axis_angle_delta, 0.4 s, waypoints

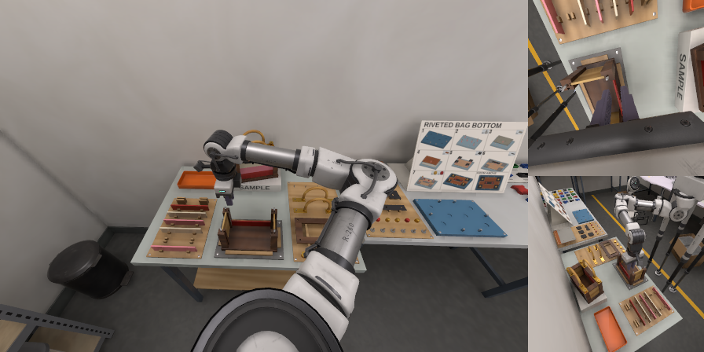R 647 135 165, 0 1 -100, 100 1 0, 17. Base. Camera 251 2 669, 72 3 -70, 4 -100 0

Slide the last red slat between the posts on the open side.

position: 2.7 9.4 -1.4; rotation: -0.88 0.46 -0.11 0.1
base: 0.0 0.0 0.0
